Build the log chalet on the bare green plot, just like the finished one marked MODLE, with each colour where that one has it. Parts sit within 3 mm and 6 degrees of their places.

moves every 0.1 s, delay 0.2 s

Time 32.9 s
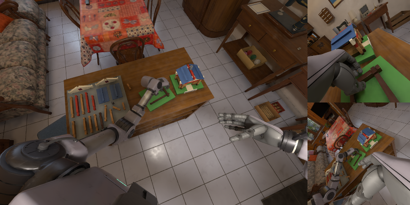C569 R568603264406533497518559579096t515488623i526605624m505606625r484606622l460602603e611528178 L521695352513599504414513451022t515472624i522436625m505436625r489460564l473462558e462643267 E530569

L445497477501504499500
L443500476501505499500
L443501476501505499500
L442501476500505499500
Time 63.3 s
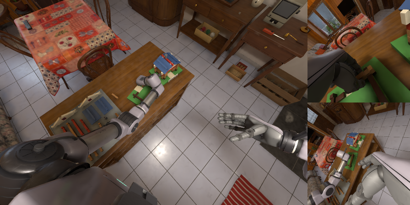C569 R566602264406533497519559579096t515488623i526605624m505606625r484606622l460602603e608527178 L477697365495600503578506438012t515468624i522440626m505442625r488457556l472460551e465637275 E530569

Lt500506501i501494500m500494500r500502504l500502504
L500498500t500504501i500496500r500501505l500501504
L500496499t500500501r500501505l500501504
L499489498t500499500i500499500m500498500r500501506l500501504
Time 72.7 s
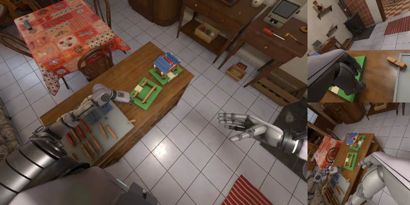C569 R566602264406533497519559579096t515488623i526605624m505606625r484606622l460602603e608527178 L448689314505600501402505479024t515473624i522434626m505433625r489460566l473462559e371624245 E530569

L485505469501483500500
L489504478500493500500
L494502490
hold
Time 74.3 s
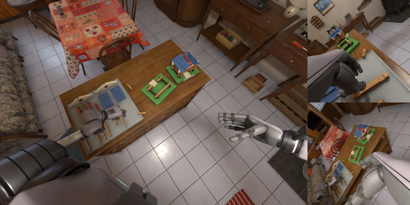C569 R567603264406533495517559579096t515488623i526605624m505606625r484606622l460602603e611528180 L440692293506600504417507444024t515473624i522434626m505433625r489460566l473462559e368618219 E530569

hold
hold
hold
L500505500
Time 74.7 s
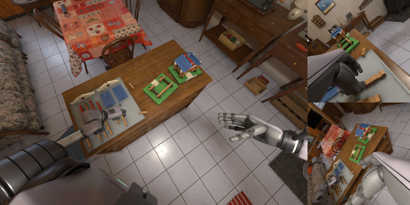C570 R567604265406533495516559579096t515488623i526605624m505606625r484606622l460602603e612529180 L441693293506600504418507444024t515473624i522434626m505433625r489460566l473462559e369619220 E530569

L500510500
L500515499
L499518499
L500518500
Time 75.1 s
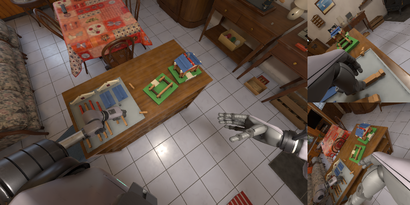C570 R567604265406533495516559579096t515488623i526605624m505606625r484606622l460602603e612529180 L441696293506600504418507444024t515473624i522434626m505433625r489460566l473462559e371621218 E530569

L500516500
L500512500
L500507500t500498500i500504500m500502500
L500503500t500495500i499507500m500505500
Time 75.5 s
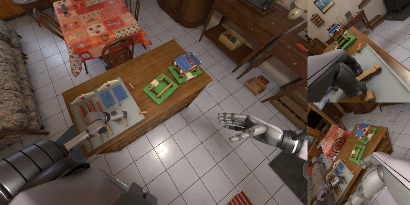C570 R567604265406533495516559579096t515488623i526605624m505606625r484606622l460602603e612529180 L441704292506600504418507444024t515473624i522434626m505433625r489460566l473462559e376626215 E530569

L500501500500501500500i499507499m500505500
Lt500496500i499507499m500506500
L500500500500500500500t500496500i499506500m500506500
Lt500501500i500501500m500506500
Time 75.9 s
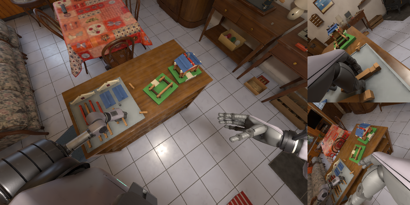C570 R567604265406533495516559579096t515488623i526605624m505606625r484606622l460602603e612529180 L441705293506600504417507444014t515469624i522441625m505438626r489460566l473462559e377628215 E530569

Lt500499499i500501499m500501499
L499500500t501488496i499507497m500505497r500500499
L500498500t502476492i499511496m500508495r500500497l500500497
L502491502t503470488i499515494m500512494
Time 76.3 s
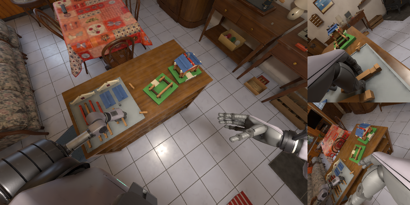C570 R567604265406533495516559579096t515488623i526605624m505606625r484606622l460602603e612529180 L441705293506600504417507444012t515469624i521443625m505442625r489460566l473462559e377628215 E530569

L506484505t504472489r500500497
L518481516500499500500m500513494r500500497l500500498
L531483528500498500500r500500497l500500498
L541487535500497500500i499516494r500500497l500500498
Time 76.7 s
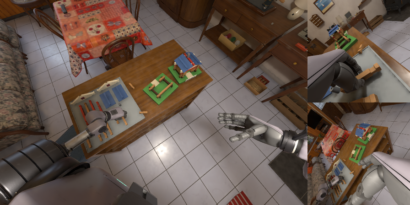C570 R567604265406533495516559579096t515488623i526605624m505606625r484606622l460602603e612529180 L444699296506600504418507444008t515466624i521443625m505443625r489460562l473462556e378629217 E530569

L544490538500495500500
L548491540500494500500r500499497l500499498
L547491541500495500500
L546492540501495500500
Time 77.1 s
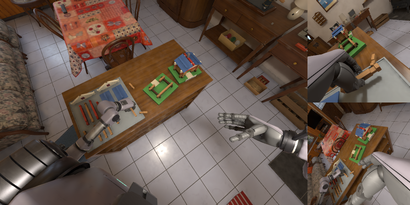C570 R567604265406533495516559579096t515488623i526605624m505606625r484606622l460602603e612529180 L463694313506600504422507438008t515466624i521443626m505443625r488459558l473462553e405648225 E530569

L547492541501495501500m500512494r500499499l500499498
L547493539500495501500
L546492540500495500500
L542494537501496500500
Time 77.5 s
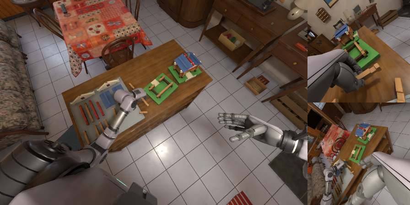C570 R567604265406533495516559579096t515488623i526605624m505606625r484606622l460602603e612529180 L483691331505600504427506432008t515466624i521443626m505443625r488458557l472461551e435654239 E530569

L537496532501497500500
L525502521
L513506512
L504505504
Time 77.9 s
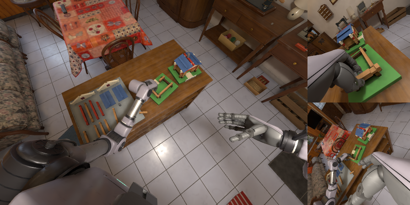C570 R567604265406533495516559579096t515488623i526605624m505606625r484606622l460602603e612529180 L498689345505600504429507429008t515466624i521443626m505443625r488458556l472460551e450652250 E530569

L501502501
hold
hold
L499500500
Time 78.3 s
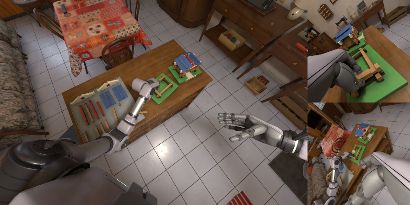C570 R567604265406533495516559579096t515488623i526605624m505606625r484606622l460602603e612529180 L500691347505600505430507429008t515466624i521443626m505443625r488458556l472460551e453650253 E530569

L500502500499499499500
L500504501498498498500
L500505502
L500506501
L500506500
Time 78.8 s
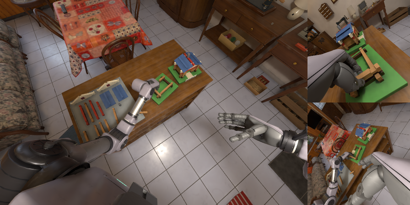C570 R567604265406533495516559579096t515488623i526605624m505606625r484606622l460602603e612529180 L500692347506600503431507428008t515466624i521443626m505443625r488458556l472460551e452650253 E530569

L500506500
L500505500
L500504500
L500503500
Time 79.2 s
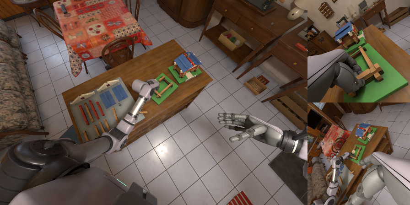C570 R567604265406533495516559579096t515488623i526605624m505606625r484606622l460602603e612529180 L500695347507600503431507428008t515466624i521443626m505443625r488458556l472460551e452650254 E530569

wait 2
Lt502483494i499510496m500507496
Lt500497499i500502499m500501499
Lt500501500i500499500m500499500
hold
Lt500501500i500499500m500499500
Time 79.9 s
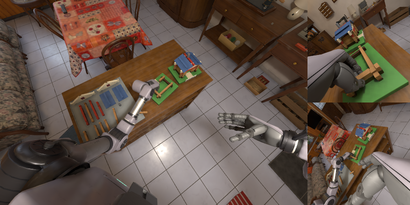C570 R567604265406533495516559579096t515488623i526605624m505606625r484606622l460602603e612529180 L500696347507600503431507428010t515468624i521443626m505442625r488458556l472460551e452650254 E530569

Li500499500m500499500
Lt500503500i500496500m500496500
L500499500t500506500i501493500m500494500r500501504l500501503
L500498500t500504500r500502506l501502505
L500495500t500499500i500498500m500499500r500502506l500502506
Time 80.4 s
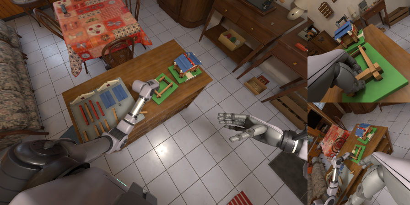C570 R567604265406533495516559579096t515488623i526605624m505606625r484606622l460602603e612529180 L500696347507600503431507428017t515471624i522439626m505439625r488458557l472460551e452650254 E530569

L500489499t500499500i500498500m500498500r500501505l500501505
L497483498
L485478491r500500502l500500502
L470478482500502500500
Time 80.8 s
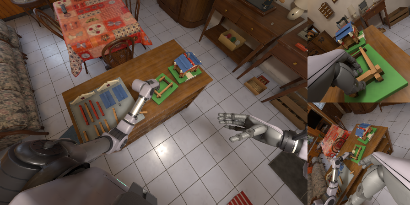C570 R567604265406533495516559579096t515488623i526605624m505606625r484606622l460602603e612529180 L500691347507600503431507428023t515472624i522434626m505434625r489460565l473463558e452651253 E530569

L459489473500505500500r500500501
L451499469500508500500
L448506467499509500500
L448508468500509501500
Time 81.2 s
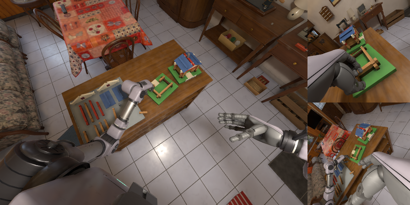C570 R567604265406533495516559579096t515488623i526605624m505606625r484606622l460602603e612529180 L484685336507600504426507433024t515472624i522433626m505434625r489460566l473463559e434653245 E530569

L450509468500509500500
L448509467500510500500
L448509468500509500500
L449509468500509500500
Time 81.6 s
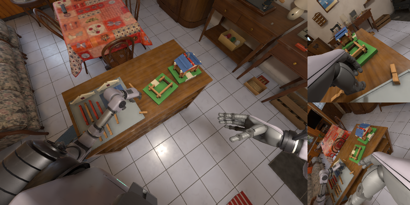C570 R567604265406533495516559579096t515488623i526605624m505606625r484606622l460602603e612529180 L464688322506600503419507442024t515472624i522433626m505434625r489460566l473463559e408649238 E530569

L448509467500509500500
L449509468500509500500
L453509471500507500500
L459509475500505500500
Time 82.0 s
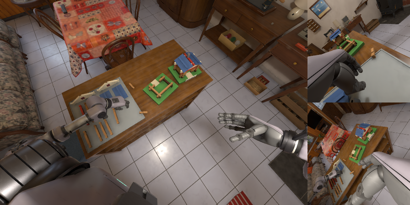C570 R567604265406533495516559579096t515488623i526605624m505606625r484606622l460602603e612529180 L439693306506600503411507456024t515472624i522433626m505434625r489460566l473463559e365616237 E530569

L472509483
L484508490
L494505495
hold
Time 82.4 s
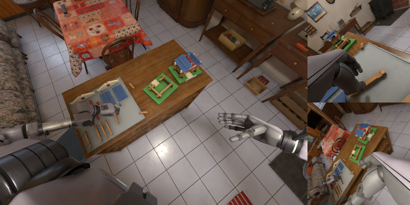C570 R567604265406533495516559579096t515488623i526605624m505606625r484606622l460602603e612529180 L426696297507600503409507459024t515472624i522433626m505434625r489460566l473463559e357598243 E530569

hold
hold
L500505501500499500500
L501511501
L501515500500499500500
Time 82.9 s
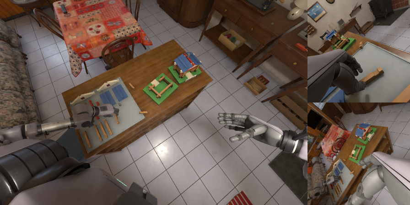C570 R567604265406533495516559579096t515488623i526605624m505606625r484606622l460602603e612529180 L426697297506600503409507460024t515472624i522433626m505434625r489460566l473463559e357598243 E530569

L501515500500498500500
L500513500
L501508500500500500500t500498500i500503500m500502500
L500504500t500495500i499506500m500505500
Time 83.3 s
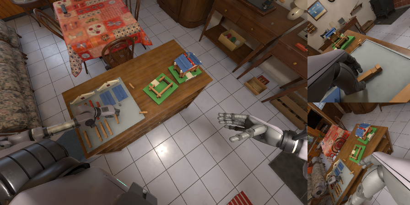C570 R567604265406533495516559579096t515488623i526605624m505606625r484606622l460602603e612529180 L426703297507600503410507457024t515472624i522433626m505434625r489460566l473463559e360607236 E530569

Li499507500
Lt500495500i499507499m500505500
Lt500495500i499507499m500505500
Lt501500500i500502500m500505500
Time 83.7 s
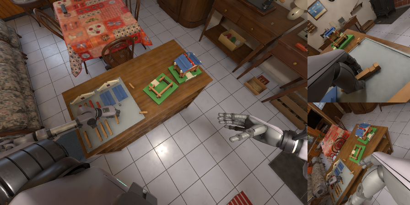C570 R567604265406533495516559579096t515488623i526605624m505606625r484606622l460602603e612529180 L426705297507600503410507457014t515468624i522440626m505438625r489460566l473463559e362610234 E530569

Lt500498500m500501500
L499500500t501488496i500506497m500504497r500500499l500500499
L499498500t502477491i499511495m500509495r500500497l500500498
L500489501500500501500t504470487i499515494m500512493l500500497
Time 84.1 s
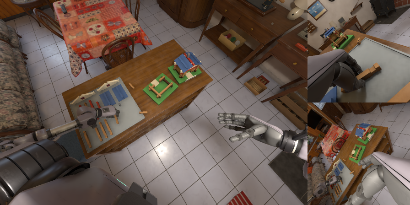C570 R567604265406533495516559579096t515488623i526605624m505606625r484606622l460602603e612529180 L426705297507600503410507457011t515468625i521442626m505441626r489460566l473463559e362610234 E530569

L504479503t504472488r500500497
L513469509500499501500t504473489m500512494r500500497l500500498
L525464517500498501500r500500497l500500498
L538472528500496500500r500500497l500500498
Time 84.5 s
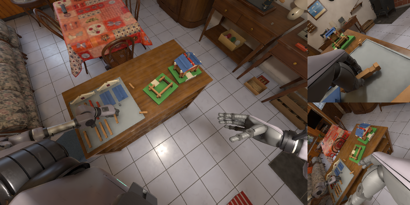C570 R567604265406533495516559579096t515488623i526605624m505606625r484606622l460602603e612529180 L427700298506600503410506457008t514465624i521442625m505442624r489460563l473463556e359605238 E530569

L546484535500495498500
L552492536500495498500r500499497l500499498
L555496539501495499500
L555498538501494500500
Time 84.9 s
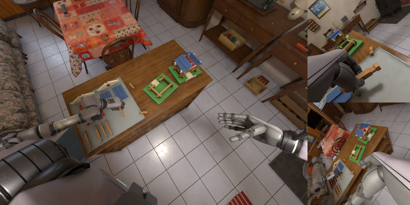C570 R567604265406533495516559579096t515488623i526605624m505606625r484606622l460602603e612529180 L441688309506600503412506453008t514465624i521442625m505442624r489460559l473463554e366616240 E530569

L555498539500494500500i499515494r500499499l500499499
L554497539500494500500
L554497538501494501500
L554498538501494501500r500498499l500499499
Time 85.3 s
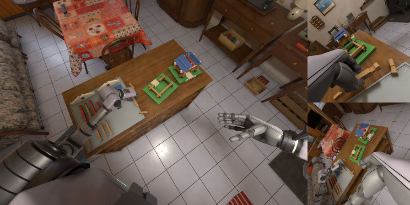C570 R567604265406533494516559579096t515488623i526605624m505606625r484606622l460602603e612529180 L465687327506600503417507445008t514465624i521442625m505442624r488459557l473461552e404647242 E530569

L554498539500494500500
L553498539500494500500
L552498539501494500500
L553499539501494500500
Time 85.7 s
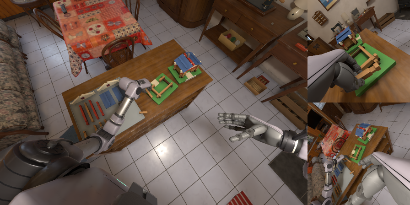C570 R567604265406533495516559579096t515488623i526605624m505606625r484606622l460602603e612529180 L488686344506600503422507438008t514465624i521442625m505442624r488457556l472460551e439652255 E530569

L551500539501494500500
L547503536502495500500
L542507532502496500500
L526512521
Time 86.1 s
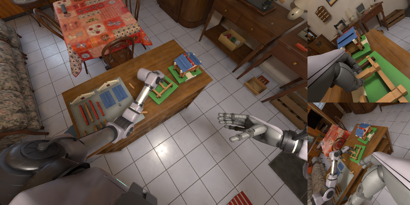C570 R567604265406533495516559579096t515488623i526605624m505606625r484606622l460602603e612529180 L512686362505600503427506432008t514465624i521442625m505442624r488457555l472460551e462642270 E530569

L511515511
L501512504
L498505501
hold
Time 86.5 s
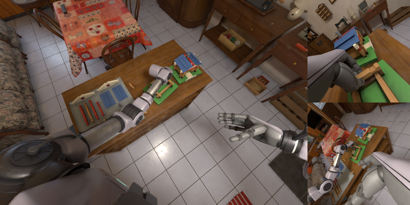C570 R567604265406533495516559579096t515488623i526605624m505606625r484606622l460602603e612529180 L525691371505600504429507430008t514465624i521442625m505442624r488457555l472460551e473630281 E530569

hold
hold
hold
L499502501500499501500
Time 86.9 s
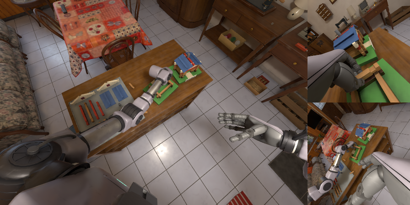C570 R567604265406533495516559579096t515488623i526605624m505606625r484606622l460602603e612529180 L525691372505600505429507430008t514465624i521442625m505442624r488457555l472460551e473631281 E530569

L500504501499498501500
L501504500499498501500
L500505500
L500506500
L500506501
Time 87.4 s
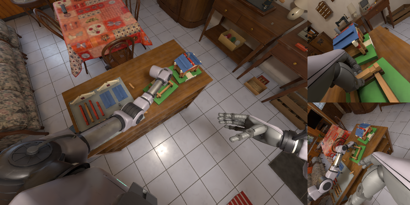C570 R567604265406533495516559579096t515488623i526605624m505606625r484606622l460602603e612529180 L524693372504600504431506428008t514465624i521442625m505442624r488457555l472460551e473630281 E530569

L500505501
L500504500
L499504499
hold
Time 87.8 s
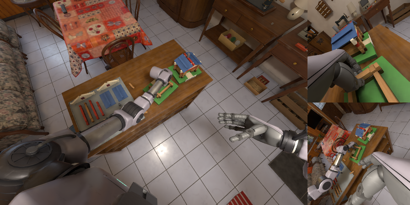C570 R567604265406533495516559579096t515488623i526605624m505606625r484606622l460602603e612529180 L525695372504600504431506428008t514465624i521442625m505442625r488457555l472460551e474629282 E530569

L500501500
hold
hold
Lt502483494i499510496m500507497
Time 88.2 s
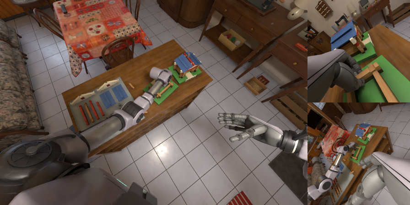C570 R567604265406533495516559579096t515488623i526605624m505606625r484606622l460602603e612529180 L524696372504600504431506428009t514466624i521442625m505441625r488457555l472460551e474629282 E530569

Lt500497499i500502499m500501499
Lt500501500i500499500m500499500
hold
Lt500501500i500499500m500499500
Li500499500
L500500500t500504500i500496500m500496500
L500499500t501505500i501494500m500495500r500502504l500501503
L500498500t501503500i500496500r500503506l501502505
L500495500i500499500m500499500r500502507l501502506
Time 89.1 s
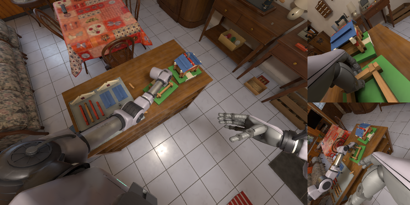C570 R567604265406533495516559579096t515488623i526605624m505606625r484606622l460602603e612529180 L524696372504600504431506428017t514470624i522438625m505438625r488457556l472460551e474629282 E530569

L499488500t500501500i500499500m500499500r500501506l500501505
L496480500m500499500
L480476500r500500503
L462477499500499500500l500500501
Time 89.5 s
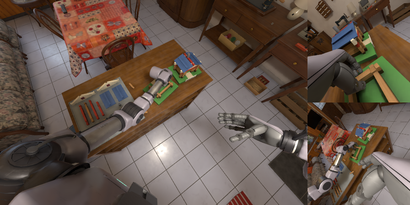C570 R567604265406533495516559579096t515488623i526605624m505606625r484606622l460602603e612529180 L524693372504600504431506428022t515472624i522435625m505435625r489460563l473463558e473630281 E530569

L448485498500498500500r500500501
L440494498499498500500
L435500498499498500500
L435502498500497500500
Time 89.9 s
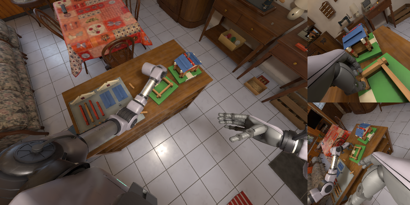C570 R567604265406533495516559579096t515488623i526605624m505606625r484606622l460602603e612529180 L506684371504600505432506427024t515473624i522434626m505434625r489460566l473462559e458640276 E530569

L435504498500497500500
L435504498500497499500
L435503499500497499500
L437503498500498500500
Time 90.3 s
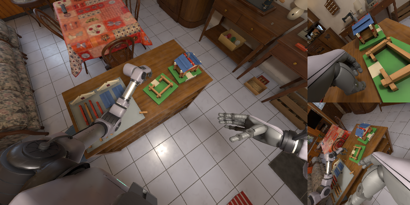C570 R567604265406533495516559579096t515488623i526605624m505606625r484606622l460602603e612529180 L481685369504600505435506424024t515473624i522434626m505434625r489460566l473462559e440645273 E530569

L438503498500498500500
L436503498500497500500
L437503498500497500500
L438503498500497500500
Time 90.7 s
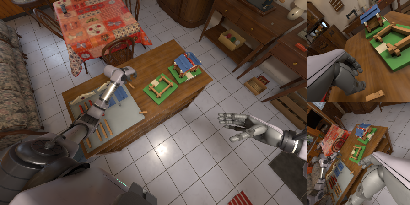C570 R567604265406533495516559579096t515488623i526605624m505606625r484606622l460602603e612529180 L449686368504600506438507421024t515473624i522434626m505434625r489460566l473462559e405640269 E530569

L440503498
L449503498500499500500
L461502499
L475501500500499500500
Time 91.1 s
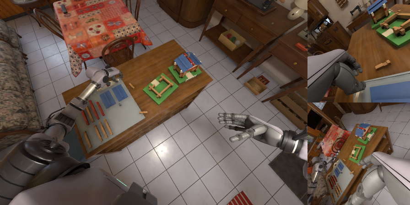C570 R567604265406533495516559579096t515488623i526605624m505606625r484606622l460602603e612529180 L423687366504600506441507419024t515473624i522434626m505434625r489460566l473462559e384627267 E530569

L488501500
L497500499
hold
L500500500
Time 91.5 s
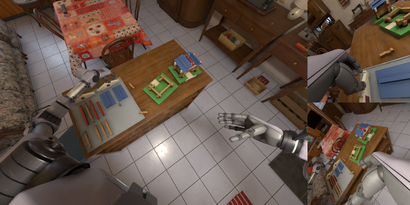C570 R567604265406533495516559579096t515488623i526605624m505606625r484606622l460602603e612529180 L413688366504600506442507419024t515473624i522434626m505434625r489460566l473462559e379623266 E530569

B500499499
B502491492
B504477479
B505462466
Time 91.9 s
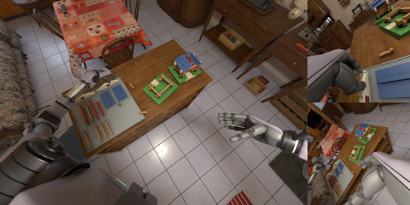C570 R568604264406533495517559579096t515488623i526605624m505606625r484606622l460602603e613529179 L415687366504600506441507419024t515473624i522434626m505434625r489460566l473462559e381623267 E530569

B506452457
B507447454
B507449455
B505457461
